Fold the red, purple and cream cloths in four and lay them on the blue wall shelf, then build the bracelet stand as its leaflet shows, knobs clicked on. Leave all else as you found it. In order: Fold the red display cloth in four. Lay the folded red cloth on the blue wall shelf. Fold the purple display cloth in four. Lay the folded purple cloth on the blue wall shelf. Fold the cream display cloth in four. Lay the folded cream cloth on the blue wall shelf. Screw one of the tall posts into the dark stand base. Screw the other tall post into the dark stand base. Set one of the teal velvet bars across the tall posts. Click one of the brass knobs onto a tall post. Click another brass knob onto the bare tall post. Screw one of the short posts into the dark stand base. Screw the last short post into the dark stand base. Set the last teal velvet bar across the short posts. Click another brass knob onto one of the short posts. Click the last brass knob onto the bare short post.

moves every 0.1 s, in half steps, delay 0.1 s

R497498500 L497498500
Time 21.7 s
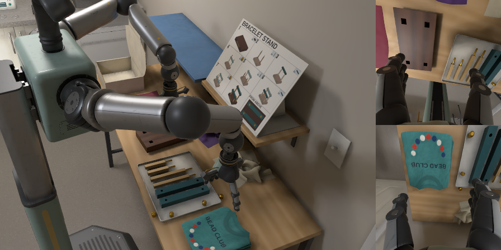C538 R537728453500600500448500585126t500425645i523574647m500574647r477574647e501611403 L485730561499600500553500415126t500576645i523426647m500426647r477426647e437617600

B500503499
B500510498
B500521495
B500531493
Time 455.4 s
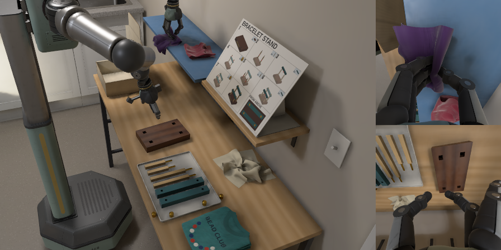C538 R470726562524597510459500591026t500477645i523601631m500521647r477600632e457619489 L485686688504600501592496540000t500506643i523485646m500488647r477485646e414588703

L526500513
L526498513
L524498512501500499500
L524500512
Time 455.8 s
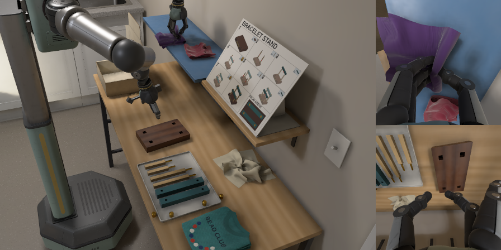C538 R470726562524597510459500591026t500477645i523601631m500521647r477600632e457619489 L492686691504600501592496540000t500506643i523485646m500488648r477485646e417590699

L526500513501500496500
L526500513
L523500513
L520500511501500499500
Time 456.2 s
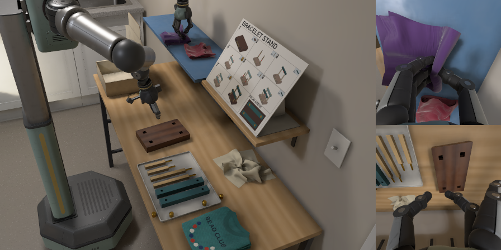C538 R470726562524597510459500591026t500477645i523601631m500521647r477600632e457619489 L498686694505600502592494540000t500506643i523485646m500488647r477485646e421593694

L514500508
L507498507500500497500
L503498506
hold
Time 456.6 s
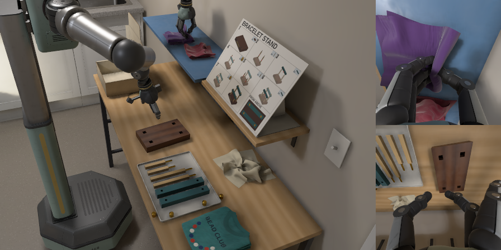C538 R470726562524597510459500591026t500477645i523601631m500521647r477600632e457619489 L502687695506600502592493539000t500506643i523485646m500488647r477485646e423595690

hold
hold
hold
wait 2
L493500502
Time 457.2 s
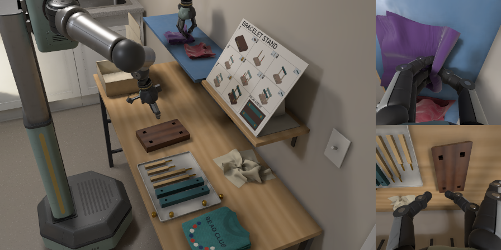C538 R470726562524597510459500591026t500477645i523601631m500521647r477600632e457619489 L503687696507600502592493540000t500506643i523485646m500488647r477485646e423595690

hold
hold
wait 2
L496498502
L497500503
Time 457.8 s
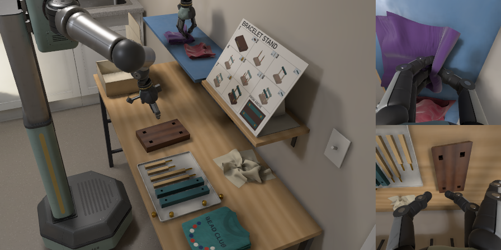C538 R470726562524597510459500591026t500477645i523601631m500521647r477600632e457619489 L502687696507600502592493540000t500506643i523485646m500488647r477485646e423595690

L502500504
L506500505
L507502507
L507504507
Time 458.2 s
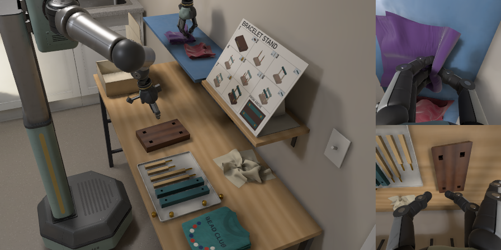C538 R469725562524597510459500591026t500477645i523601631m500521647r477600632e457619489 L504687696507600502592493540000t500506643i523485646m500488647r477485646e424596688

L509502505
L507500507
L503500503
L499502501
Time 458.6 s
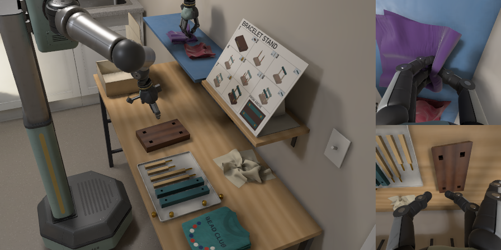C538 R470726562524597510459500591026t500477645i523601631m500521647r477600632e457619489 L507687698507600502592493539000t500505643i523485646m500488647r477485646e426599684

hold
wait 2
L496498502t500513503m500497499
R499498501 L497498503t500519503i500497501m500493499r500496501
L497498503t500524502i500493500m500488498r500493500
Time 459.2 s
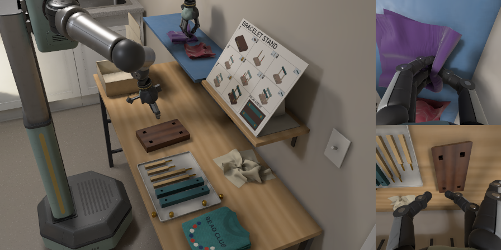C538 R469726562524597510459500591026t500477645i523601631m500521647r477600632e457619489 L507687698507600502592493540001t500507643i523485646m500488647r477485646e427600683

Lt500517501i500490500m500488500r500490500
L494496500t500507500
L494496500
L496496502m500499500
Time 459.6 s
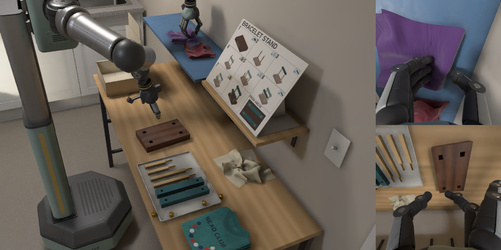C538 R470726562524597510459500591026t500477645i523601631m500521647r477600632e457619489 L507687698507600502592493539034t500528645i523477646m500476646r477477647e427600683

L496496502
L496496502
hold
L496498502
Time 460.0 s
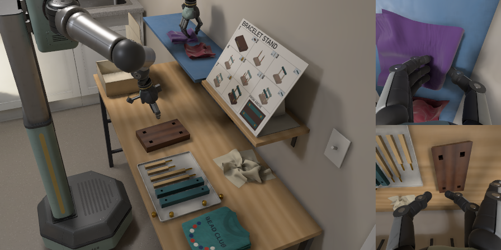C538 R470725562524597510459500591026t500477645i523601631m500521647r477600632e457619489 L508687698507600502592493539035t500528645i523475646m500475646r477475647e427601682

hold
hold
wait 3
L492498500
hold
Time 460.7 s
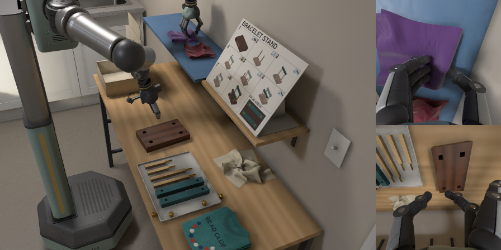C538 R470725562524597510459500591026t500477645i523601631m500521647r477600632e457619489 L508687698507600502592493539035t500528645i523475646m500475646r477475647e428601682

hold
L493498502
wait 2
L493496502
L493492502
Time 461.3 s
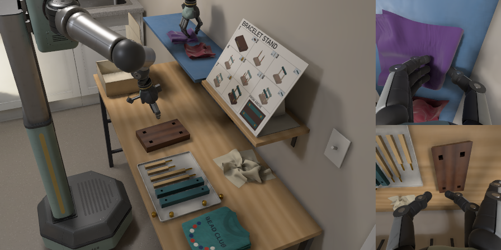C538 R470726562524597510459500591026t500477645i523601631m500521647r477600632e457619489 L508687698507600502592493539035t500528645i523475646m500475646r477475647e427600682

L494486500501500499500
L493480499
L492474500501500499500
L492470500501500496500
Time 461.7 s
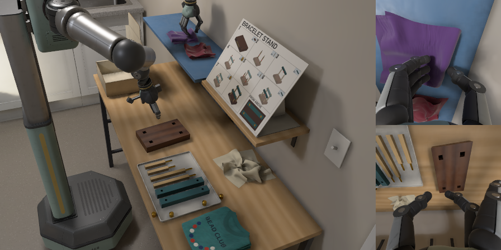C538 R470726562524597510459500591026t500477645i523601631m500521647r477600632e457619489 L508684698507600503592492539035t500528645i523475646m500475646r477475647e427598683

L492468500
L490470502500500497500
L490470499501500496500
L486474498503500494500
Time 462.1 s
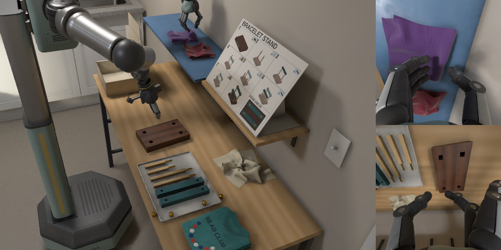C538 R470725562524597510459500591026t500477645i523601631m500521647r477600632e457619489 L507678698510599504591490539035t500528645i523475646m500475646r477475647e425593686

L483474495503500494500
L477474495503500494500
L474474492504500493500e476480535
L471478492503500491500
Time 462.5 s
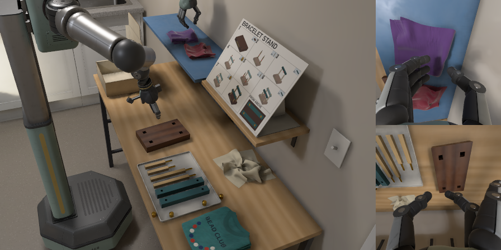C538 R470726562524597510459500591026t500477645i523601631m500521647r477600632e457619489 L505672697514599506591485539035t500528645i523475646m500475646r477475647e420586692

L474482492501500493500
L479486494501500496500
L483490495
L489494495
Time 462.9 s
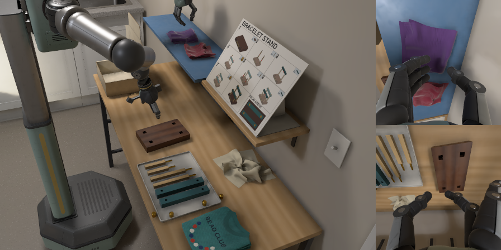C538 R470725562524597510459500591026t500477645i523601631m500521647r477600632e457619489 L500668695519598508590479539035t500528645i523475646m500475646r477475647e414582700

hold
hold
hold
hold
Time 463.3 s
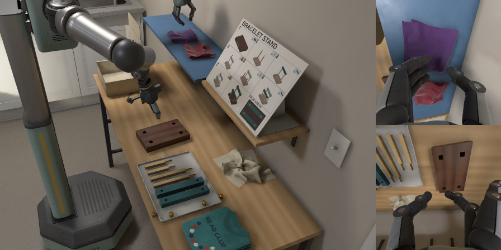C538 R470726562524597510459500591026t500477645i523601631m500521647r477600632e457619489 L499668694519598508590480539035t500528645i523475646m500475646r477475647e413582701

hold
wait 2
L499498501
hold
hold
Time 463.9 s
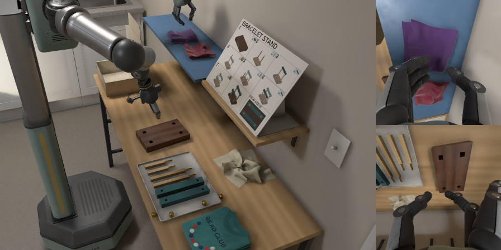C538 R470725562524597510459500591026t500477645i523601631m500521647r477600632e457619489 L499668695519598508590480539035t500528645i523475646m500475646r477475647e413582700

hold
L489498498500498497500
L481496491500494497500
L470492480499490499500
L458490469497486497500
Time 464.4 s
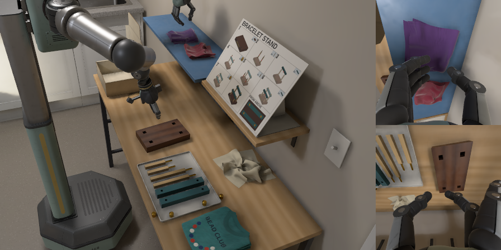C538 R470726562524597510459500591026t500477645i523601631m500521647r477600632e457619489 L498668694520598508589479541035t500528645i523475646m500475646r477475647e412581702

L445490459496480496500
L436490451496476496500
L435492450496474496500
L438494450494474495500e482484510
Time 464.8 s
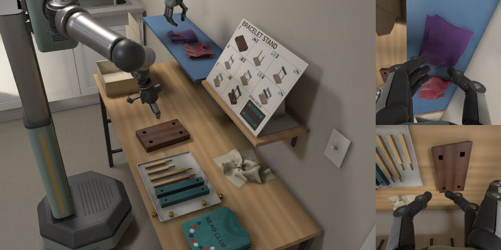C538 R470725562524597510459500591026t500477645i523601631m500521647r477600632e457619489 L488666685521597509582478553035t500528645i523475646m500475646r477475647e407579707

L441498452493474496500e483474501
L442498454494474497500
L445500456494472497500
L449502458493470496500e494488497
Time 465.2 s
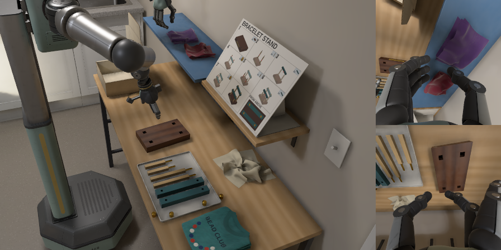C538 R470726562524597510459500591026t500477645i523601631m500521647r477600632e457619489 L475665674522597510569477569035t500528645i523475646m500475646r477475647e402575709

L449506461491468495500e494480492
L451510462491468495500e500488492
L454518462491466495500
L456524462491466495500
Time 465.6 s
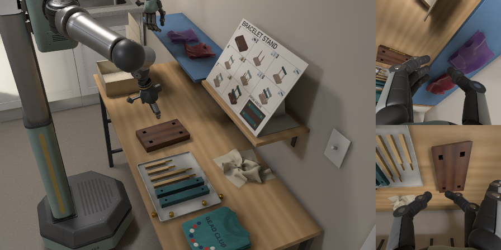C538 R470725562524597510459500591026t500477645i523601631m500521647r477600632e457619489 L465667665524597510550479584035t500528645i523475646m500475646r477475647e401572708

L459528464490466496500
L461530466490466496500
L462532470491466495500
L462536473491466495500
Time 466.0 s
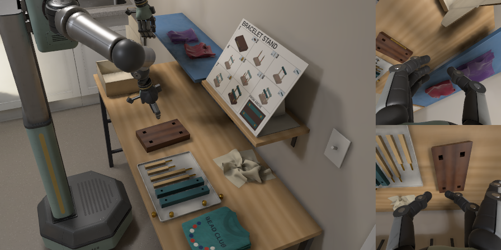C538 R470726562524597510459500591026t500477645i523601631m500521647r477600632e457619489 L457673657525596510526483595035t500528645i523475646m500475646r477475647e405575707

L465538476491466495500
L468544478491466495500e525522482
L470552480491468495500
L473560482491468495500
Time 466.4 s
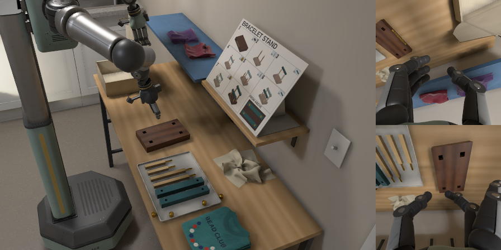C538 R470725562524597510459500591026t500477645i523601631m500521647r477600632e457619489 L450682651526596511500488599035t500528645i523475646m500475646r477475647e410580704

L474568484490466493500
L474572487491468492500
L477566489493472493500
L483552492493478496500
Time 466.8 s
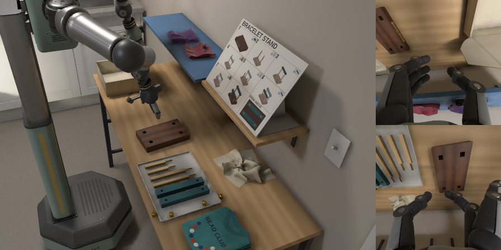C538 R470726562524597510459500591026t500477645i523601631m500521647r477600632e457619489 L445696647528595512476495597035t500528645i523475646m500475646r477475647e417590700

L490534496494486497500
L493522499499492499500
L494510500
L497502500499498499500
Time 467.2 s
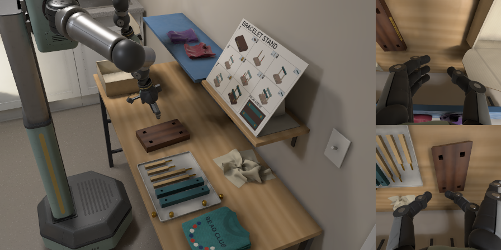C538 R470725562524597510459500591026t500477645i523601631m500521647r477600632e457619489 L443705646528595512464499593035t500528645i523475646m500475646r477475647e420598698

hold
L496498502500500500500
hold
Lt500506502i500488503m500493502r500490502
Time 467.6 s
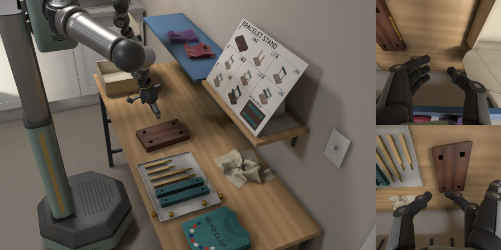C538 R470725562524597510459500591026t500477645i523601631m500521647r477600632e457619489 L443705646528595512463499593035t500528645i523475646m500475646r477475647e420598698

Lt500522505i500464503m500477505r500467503
Lt500538502i500444495m500462502r500441494
Lt500538499i500444485m500460498r500438483
Lt500530495i500458481m500472495r500455480
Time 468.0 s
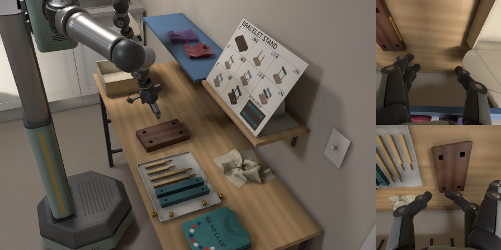C538 R470726562524597510459500591026t500477645i523601631m500521647r477600632e457619489 L443705646528595512463499593088t500552650i523432648m500447651r477431648e420598698

Lr500478486
Lt500509497i500488491m500495498r500491492
Li500494495
Lt500503499m500499500r500498498
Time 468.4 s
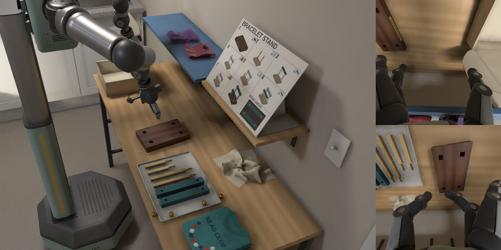C538 R470726562524597510459500591026t500477645i523601631m500521647r477600632e457619489 L443705646528595512463499593126t500573646i523400631m500427646r477399631e420598698

Lr500498498
B500497500
Lr500496496 B499491500
Lr500497498 B498484500
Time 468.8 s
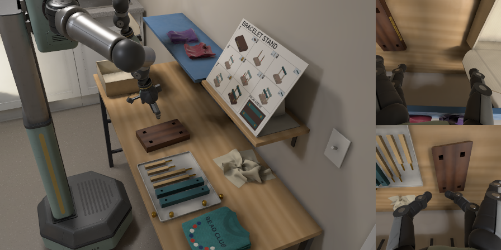C538 R470725562524597510459501591026t500477645i523601631m500521647r477600632e457619488 L443705646529595512463499593126t500576645i523398629m500426646r477401633e420598698

B498478500
Lr500497497 B497472500
B496467500
B495461500
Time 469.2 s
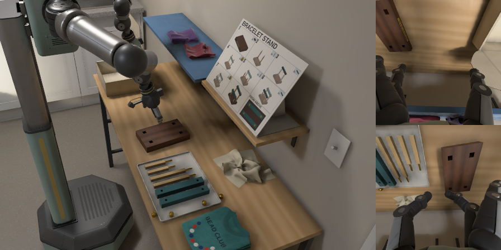C538 R473725552524597510459501591026t500477645i523601631m500521647r477600632e460619480 L446705636529595512463499593126t500576645i523398629m500426646r477399630e423598689

B495456499
B494451499
B494448500
B493445500
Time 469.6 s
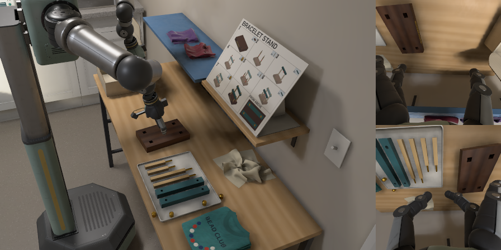C538 R479725532524597510459500591026t500477645i523601631m500521647r477600632e465619462 L452705616529595512464499593126t500576645i523398629m500426646r477398629e428598671

B493441500
B493439499
B493437499
B492436499
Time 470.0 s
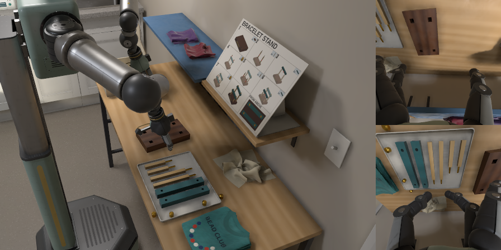C538 R486725507524597510459500591026t500477645i523601631m500521647r477600632e472619437 L459705591529595512464499593126t500576645i523398629m500426646r477398629e436598647

B492435500
B492436500
B492437500
B493438499
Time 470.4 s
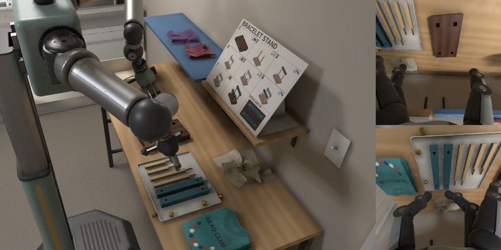C538 R494726480524597510459500591026t500477645i523601631m500521647r477600632e480619410 L468705564528595512464499593126t500576645i523398629m500426646r477398629e444598620

B493439499
B493442500
B493446500
B494450500
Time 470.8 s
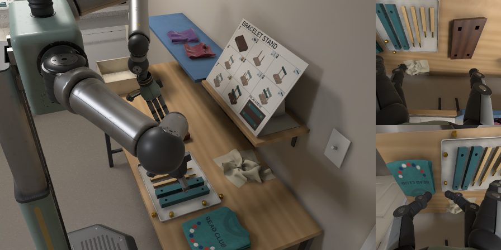C538 R502726455524597510459500591026t500477645i523601631m500521647r477600632e488619385 L475705539528595512464499593126t500576645i523398629m500426646r477398629e452598594

B495453499
B495458500
B496463500
B496469500
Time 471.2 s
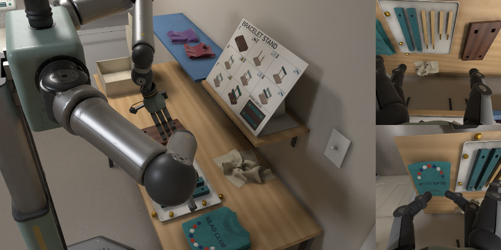C538 R508726436524597510460500591026t500477645i523601631m500521647r477600632e494619365 L481705520528595512464499593126t500576645i523398629m500426646r477398629e458598575

B497475499
B497481500
B499487500
B499493500
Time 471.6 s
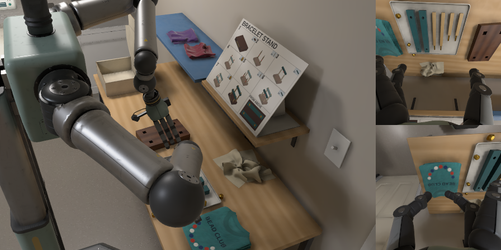C538 R510726426524597510460500591026t500477645i523601631m500521647r477600632e497619354 L484705510528595512464499593126t500576645i523398629m500426646r477398629e461598564

hold
hold
hold
hold
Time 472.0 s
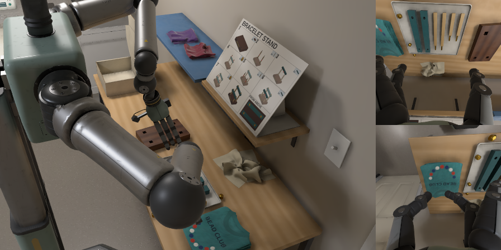C538 R511725425524597510460500591026t500477645i523601631m500521647r477600632e498619352 L484705509529595512464499593126t500576645i523398629m500426646r477398629e461598562

hold
hold
hold
hold
